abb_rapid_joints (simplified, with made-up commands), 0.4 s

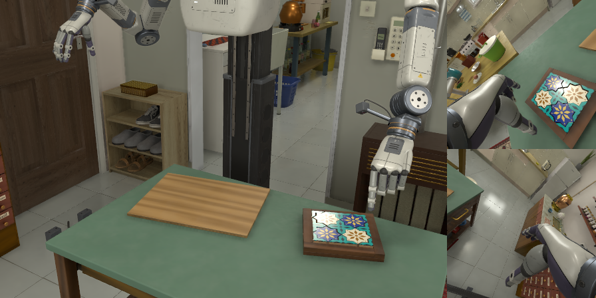R joints -33 37 46 144 55 -86 8, 319 -396 328, 0 0 -100, 100 0 0, 96, tips 15 -12 123, 21 106 124, 4 106 125, -13 107 122, -28 104 102. L joints -28 95 -31 85 40 10 56, 362 609 134, -1 -1 -100, -100 0 1, 66, tips 15 8 124, 15 -101 125, 7 -44 74, -10 -40 66, -21 -39 60. Torso joints 773. Base. Camera 1331 804 631, -78 -49 -39, -54 84 1
T_ROB_R: MoveAbsJ [-32.9,37.1,46.1,143.7,55.5,-85.7,8.4], v10, fine, tool0;
T_ROB_R: g_MoveTo 96.0;
T_ROB_R: Set_thumb [14.9,-12.0,123.1];
T_ROB_R: Set_index [21.1,105.6,124.2];
T_ROB_R: Set_middle [3.9,106.3,125.3];
T_ROB_R: Set_ring [-12.6,106.7,121.6];
T_ROB_R: Set_little [-28.1,104.4,102.2];
T_ROB_L: MoveAbsJ [-28.1,95.1,-31.2,85.2,39.5,9.5,55.7], v10, fine, tool0;
T_ROB_L: g_MoveTo 65.6;
T_ROB_L: Set_thumb [15.3,8.1,124.3];
T_ROB_L: Set_index [14.8,-101.4,125.1];
T_ROB_L: Set_middle [6.6,-43.7,74.4];
T_ROB_L: Set_ring [-9.9,-40.3,65.8];
T_ROB_L: Set_little [-21.2,-38.5,59.7];
Set_torso [772.6];
Set_base [0.0,0.0,0.0];

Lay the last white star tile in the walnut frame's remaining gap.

T_ROB_R: MoveAbsJ [-32.7,37.2,46.0,143.6,55.4,-85.7,8.5], v10, fine, tool0;
T_ROB_L: MoveAbsJ [-23.4,102.1,-47.0,80.9,50.7,23.4,50.5], v200, fine, tool0;
T_ROB_L: Set_thumb [15.3,8.2,124.5];
T_ROB_L: Set_index [14.8,-101.4,125.3];
T_ROB_L: Set_middle [6.7,-43.8,73.6];
T_ROB_L: Set_ring [-9.9,-40.7,65.6];
T_ROB_L: Set_little [-20.8,-38.6,59.4];
Set_base [0.0,-0.1,0.0];
